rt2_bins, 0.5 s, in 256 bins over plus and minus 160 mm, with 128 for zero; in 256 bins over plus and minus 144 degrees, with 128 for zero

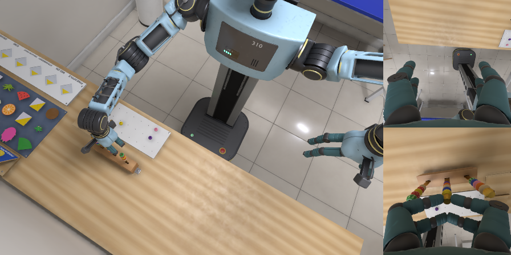R 575 -296 163, 0 0 -100, -17 -98 0, 8, tips 19 -12 108, 19 12 108, -19 5 108, -19 -6 107. L 404 341 518, 0 0 -100, 0 -100 0, 112, tips 19 66 131, 19 -66 131, -19 -66 131, -19 66 131. Base. Camera 716 68 1078, -36 -12 -93, -47 88 6

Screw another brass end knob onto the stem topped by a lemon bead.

0 135 136 128 128 128 90 255 128 128 128 128 128 128 128 128 128 128 128 128 128 128 128 128 128 128 0 128 128 128 128 128 128 128 128 128 128 128 128 128 128 128
